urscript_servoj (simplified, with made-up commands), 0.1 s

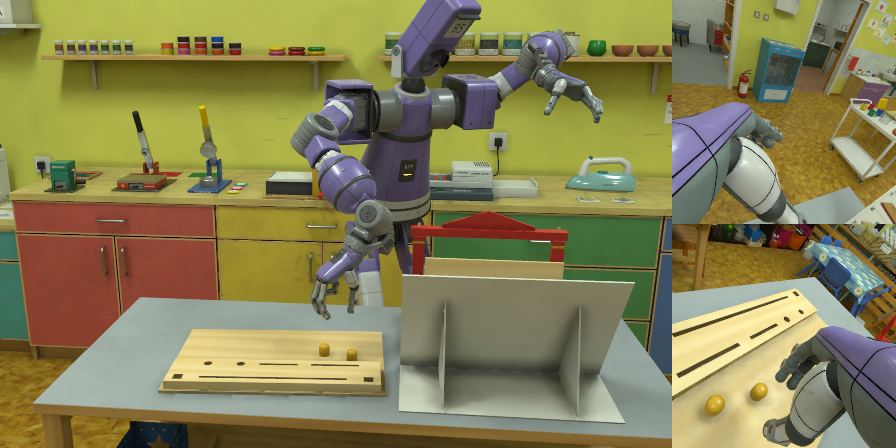R joints 108 39 -124 65 -109 72 -53, 568 -398 105, 4 6 -100, 1 -100 -6, 43, tips 15 18 125, 24 76 125, 7 76 125, -10 40 66. L joints 15 121 28 135 67 -64 146, 477 245 513, 64 -40 -65, -53 -85 0, 96, tips 15 12 123, 21 -106 124, 4 -106 125, -13 -107 122. Torso joints 474. Base. Camera 1934 -858 704, -91 30 -27, 32 95 0
right: servoj([1.8912, 0.6840, -2.1719, 1.1352, -1.8939, 1.2572, -0.9251])
right: rq_move(142)
right: set_thumb([0.015, 0.018, 0.125])
right: set_index([0.024, 0.076, 0.125])
right: set_middle([0.007, 0.076, 0.125])
right: set_ring([-0.010, 0.040, 0.066])
left: servoj([0.2609, 2.1186, 0.4942, 2.3582, 1.1778, -1.1211, 2.5511])
left: rq_move(0)
left: set_thumb([0.015, 0.012, 0.123])
left: set_index([0.021, -0.106, 0.124])
left: set_middle([0.004, -0.106, 0.125])
left: set_ring([-0.013, -0.107, 0.122])
set_torso([0.474])
set_base([0.000, 0.000, 0.0000])

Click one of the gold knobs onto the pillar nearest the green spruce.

right: servoj([1.7919, 0.6720, -2.1480, 1.0162, -1.9826, 1.1443, -1.0543])
right: set_ring([-0.010, 0.040, 0.065])
